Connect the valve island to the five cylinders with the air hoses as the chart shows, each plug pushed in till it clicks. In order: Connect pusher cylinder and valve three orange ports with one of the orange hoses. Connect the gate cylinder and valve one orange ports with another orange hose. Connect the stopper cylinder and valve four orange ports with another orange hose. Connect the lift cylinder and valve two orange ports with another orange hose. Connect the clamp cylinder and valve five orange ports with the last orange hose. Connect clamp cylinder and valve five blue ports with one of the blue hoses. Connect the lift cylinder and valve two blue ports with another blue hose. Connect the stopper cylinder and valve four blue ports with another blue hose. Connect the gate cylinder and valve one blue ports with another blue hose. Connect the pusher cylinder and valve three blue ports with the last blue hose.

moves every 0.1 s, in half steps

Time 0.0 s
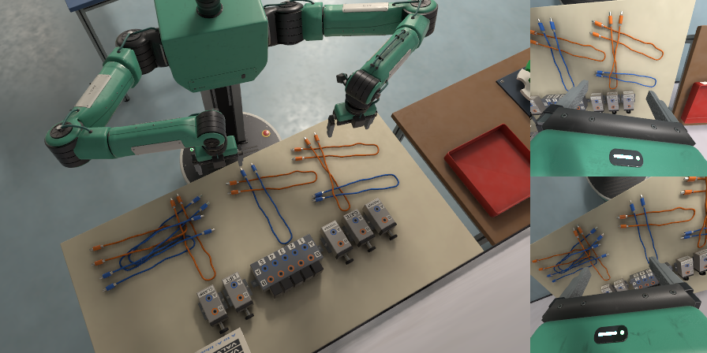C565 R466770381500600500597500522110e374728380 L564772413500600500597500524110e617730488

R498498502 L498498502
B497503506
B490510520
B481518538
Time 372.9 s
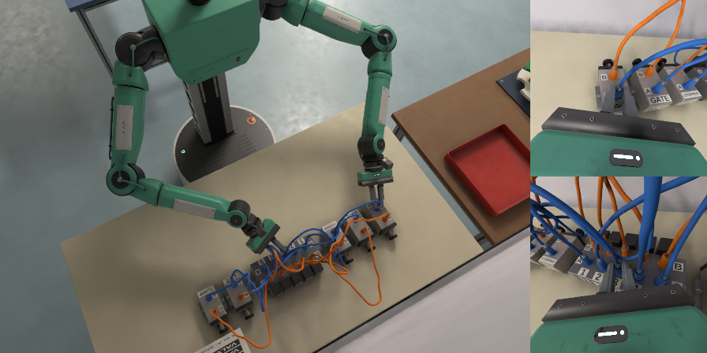C565 R516832328568552449439501420013e390792382 L598832371514551415401498483013e601777505

R498524504 L498524504
R498516504 L498514504
R498506504 L498504504
R498498504 L498496504
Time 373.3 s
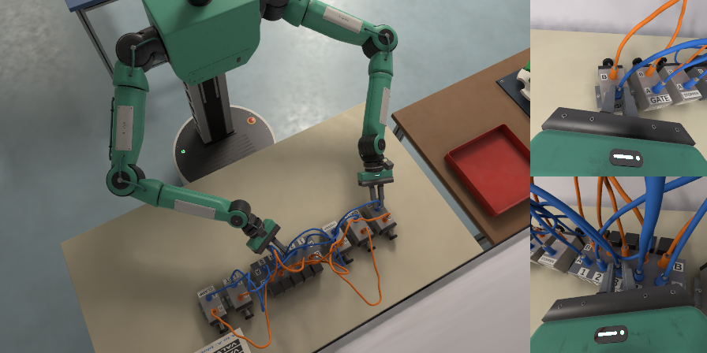C565 R516832328567554449439501421013e389791381 L598832371513552416401498483013e601776505

R498496504
hold
hold
hold
R498496504500500500511 L498496504500500500511
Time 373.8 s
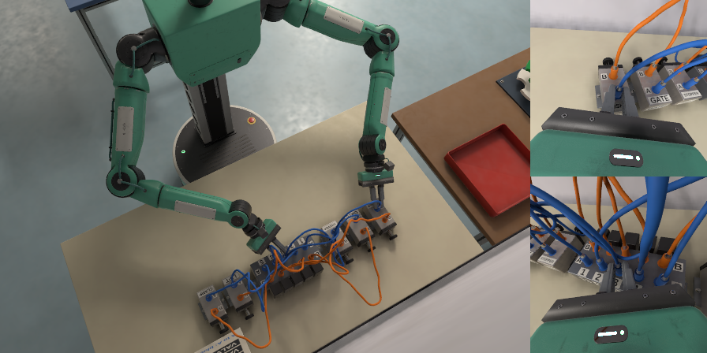C565 R516832328567555450439501421013e389790381 L598832371513554417401497483013e602774505

R495496506 L497496506
R485486515 L496488520
R468472525 L491476535
R448456539 L485462553e514476541
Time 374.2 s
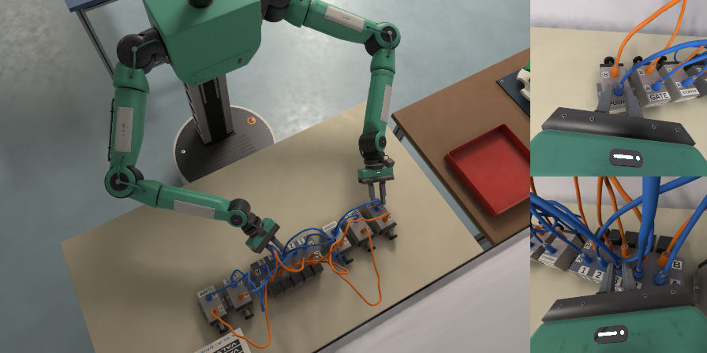C565 R515831329567555450439501421014e387790381 L598831374513554417401497483024e603774510

R425440553 L477452570
R402438559 L464442587500504498500
R396452555e398470517 L455450594
R391456552e391464524 L447452594500506500500
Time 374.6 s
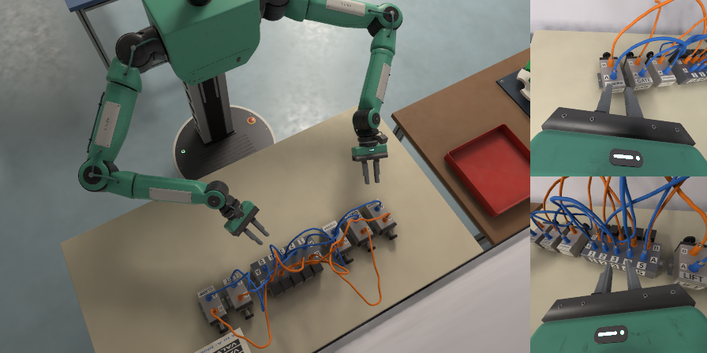C565 R496819341567555449439501421024e367785384 L591819391512554417401498485024e606768525

R387460552e388462534 L437456595500508500500
R381464553500502498500e385456544 L427458598500508498500
R379468553 L421462597500508498500
R377472551 L417468595500508498500e496480566
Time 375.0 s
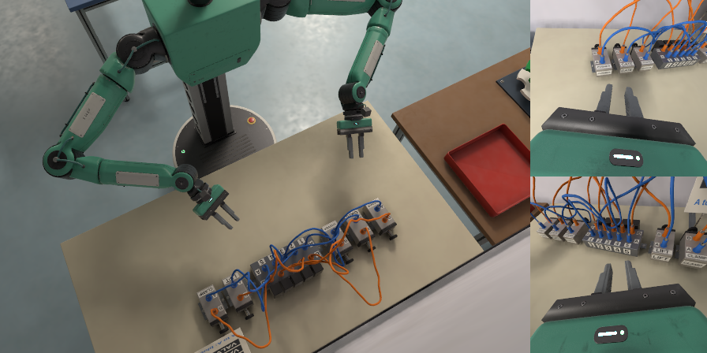C565 R471811351567554449438501421024e342776393 L577811412508554416401499490024e606763543

R377474549500500500500 L415470591500506500500e495480558
R375476549498502500500 L418474583500506500500
R377478549 L427480576
R383482545 L442486559
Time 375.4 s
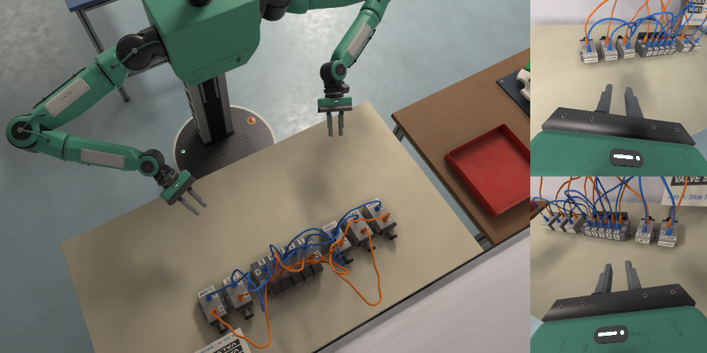C565 R445807361566553447438500422024e319762411 L560805429505554416400500493024e605760554

R394486540 L458490538500502500500
R417490530 L478496518
R442492521
R471496511
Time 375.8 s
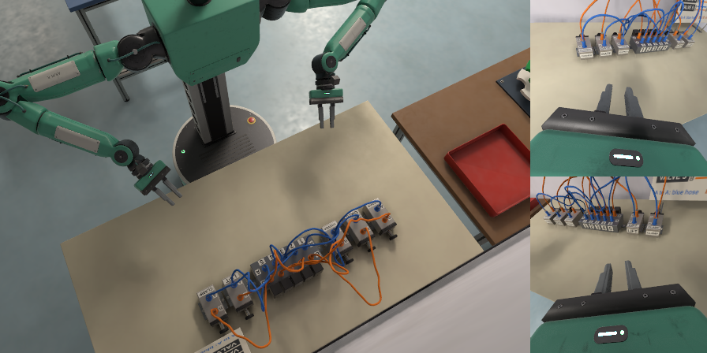C565 R427804368566553447438500422024e308746428 L554804435505554416400500494024e604760556

R489498505 L500500502
R498500502
hold
hold
hold
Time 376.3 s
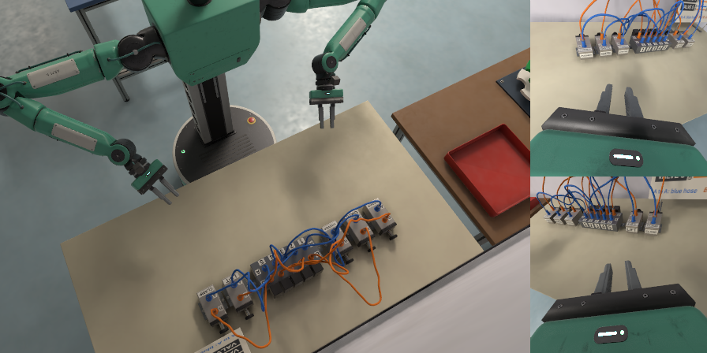C565 R426804368566553448438501422024e307745429 L554804435505554416400500494024e604760556

L502500502
L502500504
hold
hold
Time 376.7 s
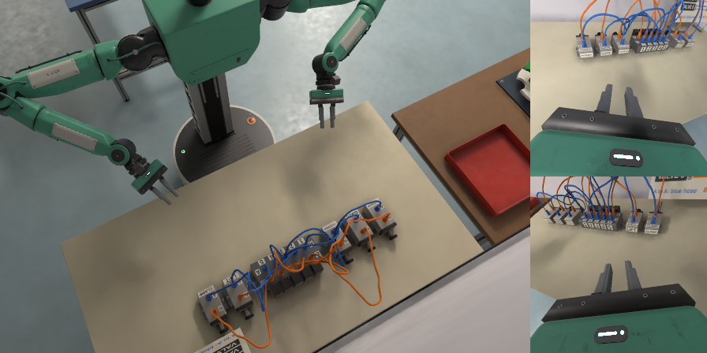C565 R426804368566553448438501422024e307745429 L555804435505554416400500494024e604759557

hold
hold
hold
hold
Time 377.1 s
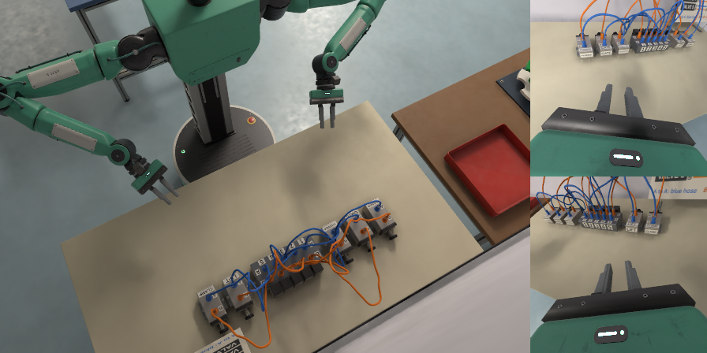C565 R426804368566553448438501422024e307745429 L555805435505554416400500494024e604759557

hold
hold
hold
hold
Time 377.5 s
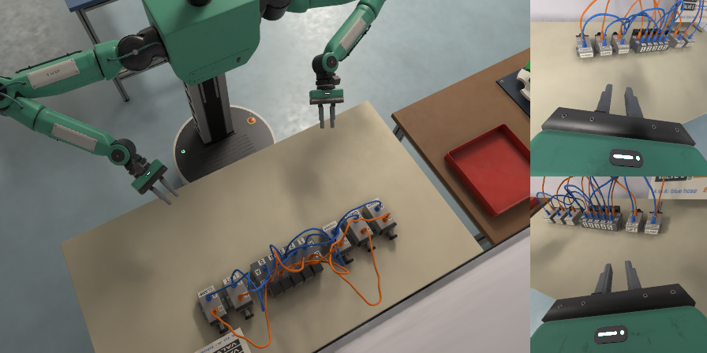C565 R426804368566553448438501422024e307745429 L555805435505554416400500494024e604759557

done
